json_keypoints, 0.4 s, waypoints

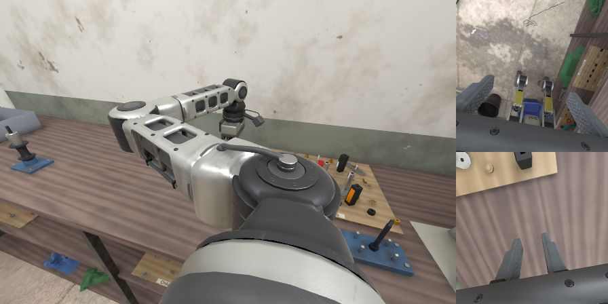R 192 -614 121, 0 0 -100, 5 100 0, 29. L 452 108 357, 0 0 -100, 0 -100 0, 110. Base. Head -74 32. Camera 64 -87 454, 23 -82 -52, -96 -27 0
{"right": {"points": [192.4, -614.5, 240.8, 191.0, -639.0, 120.8, 193.7, -589.6, 120.8]}, "left": {"points": [452.4, 107.9, 477.1, 452.5, 42.8, 357.1, 452.3, 172.8, 357.0]}, "base": [0.0, 0.0, 0.000], "head": [-1.299, 0.550]}

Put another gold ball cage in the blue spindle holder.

{"right": {"points": [192.2, -614.4, 240.9, 190.9, -638.9, 120.9, 193.5, -589.6, 120.9]}, "left": {"points": [452.1, 107.9, 477.2, 452.3, 42.8, 357.2, 452.1, 172.8, 357.1]}, "base": [-12.4, 0.0, -0.002], "head": [-1.297, 0.550]}
